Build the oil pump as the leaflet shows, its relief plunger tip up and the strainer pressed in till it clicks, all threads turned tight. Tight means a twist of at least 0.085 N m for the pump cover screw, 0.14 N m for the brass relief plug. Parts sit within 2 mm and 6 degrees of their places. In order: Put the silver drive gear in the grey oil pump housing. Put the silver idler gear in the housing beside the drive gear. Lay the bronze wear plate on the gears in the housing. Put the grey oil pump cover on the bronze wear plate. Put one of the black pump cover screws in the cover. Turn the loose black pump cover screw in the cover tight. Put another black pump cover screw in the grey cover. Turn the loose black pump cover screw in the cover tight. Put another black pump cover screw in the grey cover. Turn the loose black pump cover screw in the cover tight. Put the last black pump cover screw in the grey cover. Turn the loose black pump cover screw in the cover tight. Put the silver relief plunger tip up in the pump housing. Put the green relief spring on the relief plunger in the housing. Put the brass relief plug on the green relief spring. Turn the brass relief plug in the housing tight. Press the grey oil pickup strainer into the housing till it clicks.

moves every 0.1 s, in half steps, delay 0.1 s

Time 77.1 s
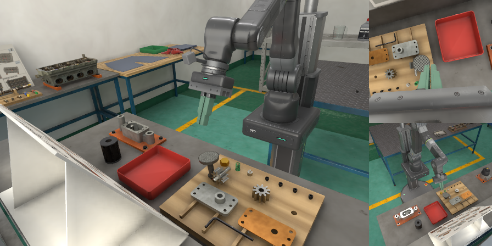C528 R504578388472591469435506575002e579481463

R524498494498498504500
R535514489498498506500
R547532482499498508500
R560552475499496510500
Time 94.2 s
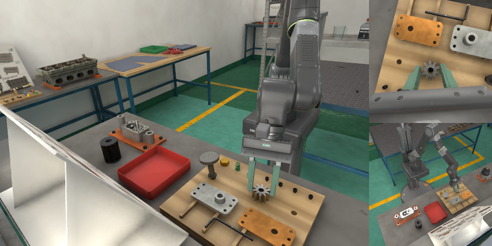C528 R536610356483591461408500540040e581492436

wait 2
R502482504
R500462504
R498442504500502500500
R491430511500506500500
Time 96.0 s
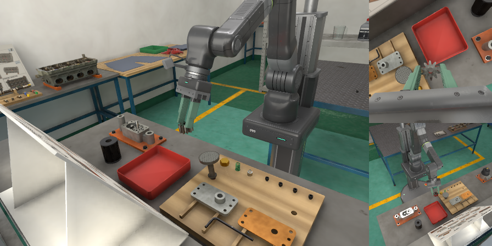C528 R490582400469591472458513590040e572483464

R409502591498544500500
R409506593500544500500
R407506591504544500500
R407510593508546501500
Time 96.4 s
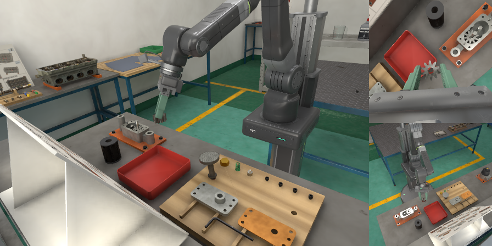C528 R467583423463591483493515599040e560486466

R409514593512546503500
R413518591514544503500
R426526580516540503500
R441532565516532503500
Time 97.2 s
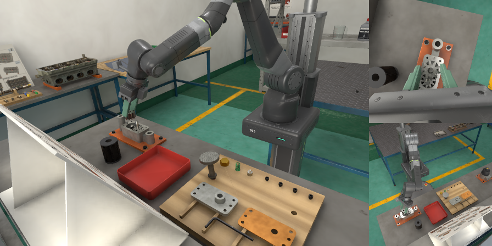C528 R440594450461591516538500592040e540497463

R502510500
hold
hold
hold
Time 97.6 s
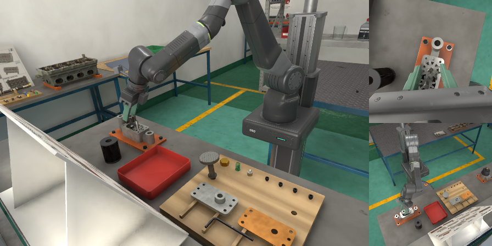C528 R439598450461591516539500592040e539498462

hold
hold
R506498498
hold
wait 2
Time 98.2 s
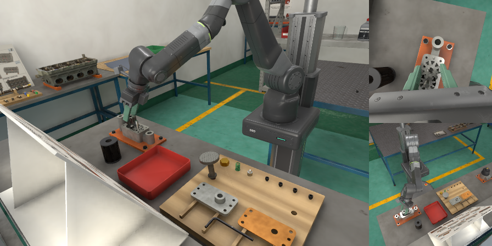C528 R440598450461591516538500592040e539498462

R502498500
R502502500
R502506502
R502506502
R502506500502502500500
R502506500
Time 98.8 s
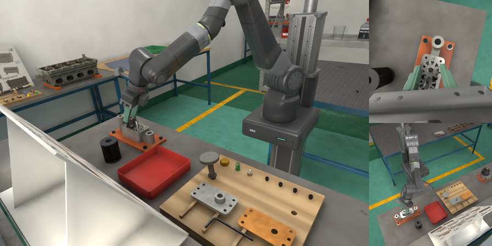C528 R440599450461591516539500592040e538499461

R502506500500500500500
R502506502
R504506502
R504508500
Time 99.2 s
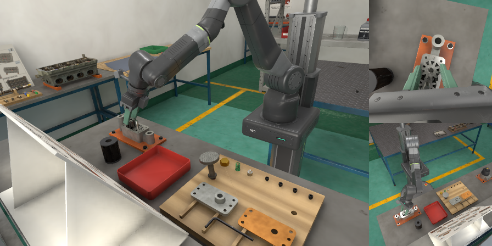C528 R440601450461591517539500592040e537500461

R502508500
R502508500
R502506500
R502506500
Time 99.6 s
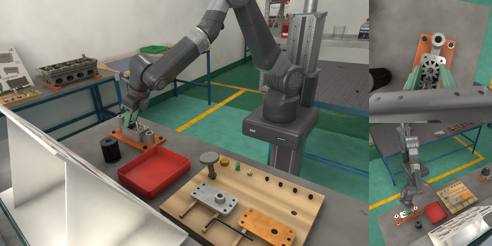C528 R440604450461591517539500592040e536500461

hold
hold
hold
R502498502500500500510
hold
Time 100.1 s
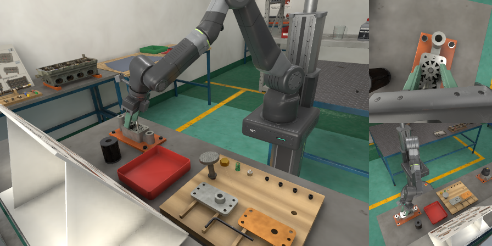C528 R440605450462591517539499592040e536501460

hold
hold
hold
R504498500
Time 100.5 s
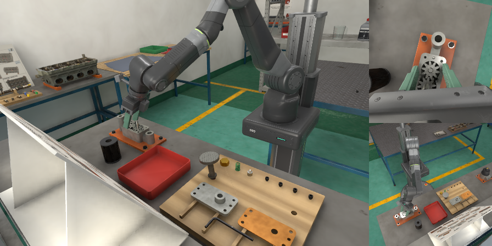C528 R440605450462591517539499592050e536501461

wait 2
R502498500
R502490500
R502474500
R506456496498500500518
R513442487496500500500
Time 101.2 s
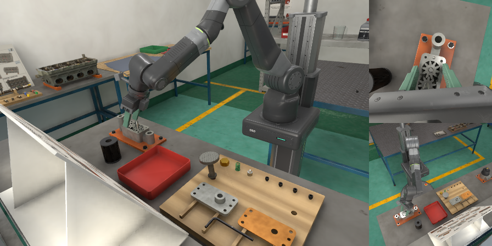C528 R440602450462591517539500592050e537500461

R531440464490500499500
R555448430480502496500
R571460408474502496500
R577472400470502498500
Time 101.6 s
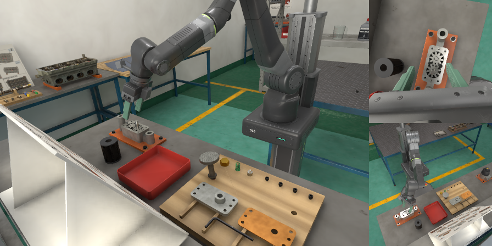C528 R446591441463592509540507591068e545494462

R579482398470502498500
R578488396472502496500
R580492396472502496500
R581494398474504496500
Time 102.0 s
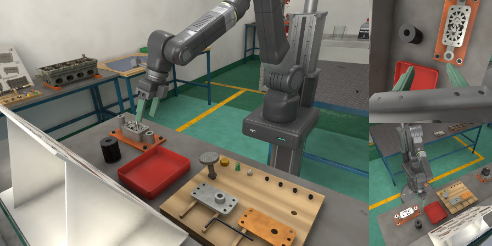C528 R465586416465593487542528587068e559488460

R581492398478504496500
R581496398480504496500
R581498400483504493500
R581498404489504491500
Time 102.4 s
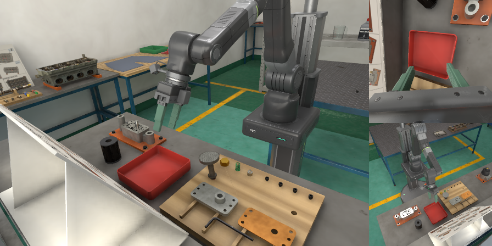C528 R482585394467591474546540580068e567487456

R581500404493504490500
R581502404497504488500
R581504406503506486500
R581504406507506483500
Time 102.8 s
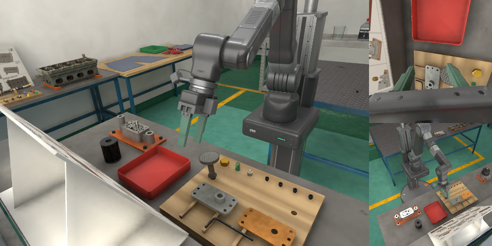C528 R499586372473592472552538577068e571489447

R581506408511506481500
R581510410515506481500
R582514412518508479500
R582518412520508478500
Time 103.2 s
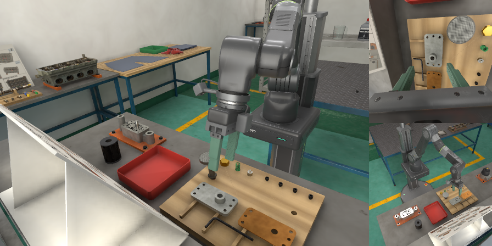C528 R517588351485597483560523577068e573498431

R572528422521506480500
R560540439519504483500
R539544461513502489500
R521542480506502494500
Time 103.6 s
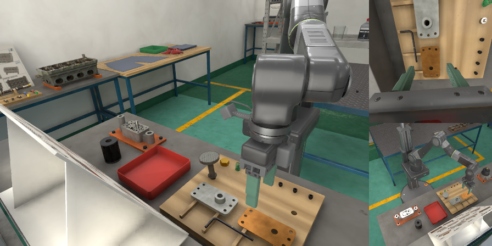C528 R532595335498600498565502576068e574512414

R508534495
R500526502
R500516502500500500500
R500506502
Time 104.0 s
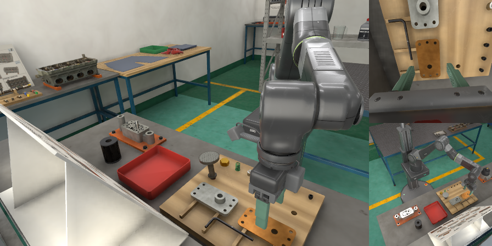C528 R534602334500600500566500575068e574515412

hold
hold
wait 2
R498498504
R496498506
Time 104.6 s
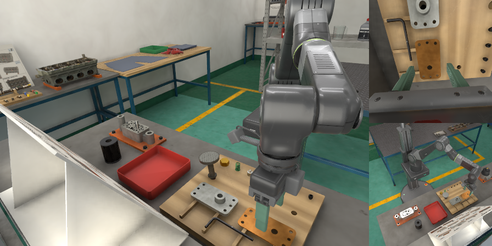C528 R534603334500600500566500575068e574515412

hold
hold
hold
R502516498
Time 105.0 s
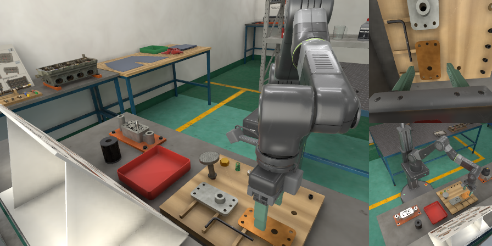C528 R533603334500600500566500575068e574514412

R505530492
R507532491498500500500
R506524494
R502518500
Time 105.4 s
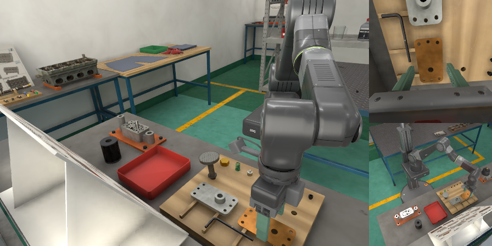C528 R534609332500600499566501575068e574517410

R500514500
R500510502
R500508502
hold
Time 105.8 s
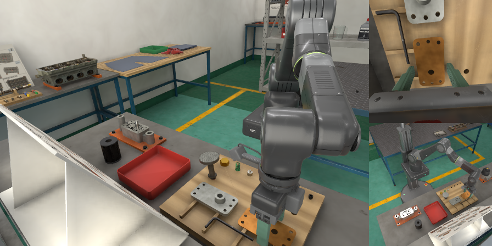C528 R534612332500600499566501575068e573519409

hold
R500496504500500500481
hold
hold
hold
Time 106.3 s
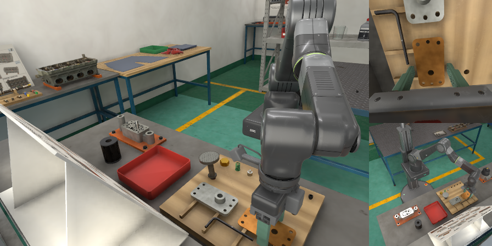C528 R534612332500600499566501575068e573519409

hold
hold
hold
hold
R500482502
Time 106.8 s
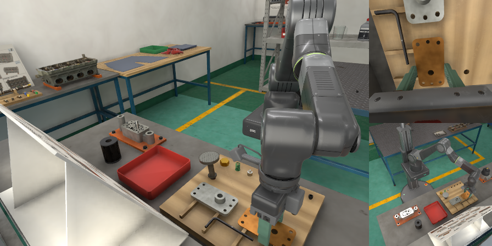C528 R534612332500600499566501575057e573519409

R498464502
R496444506498500500500
R489434515494500502500
R469426536486500507500
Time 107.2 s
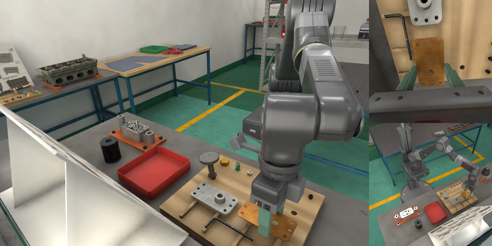C528 R533602333499600497566503575057e574514413

R446428560479500510500
R432440579475500514500
R424458588475502518500
R421472592479502518500
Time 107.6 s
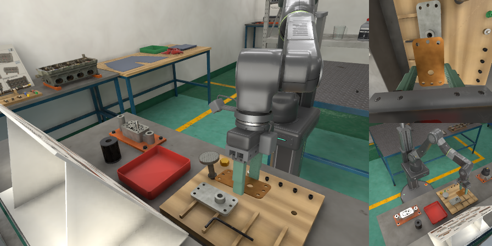C528 R520590348489597480565522573057e573497432

R421478594483500517500
R421482594487500519500
R421484596491502519500
R421488596495502516500
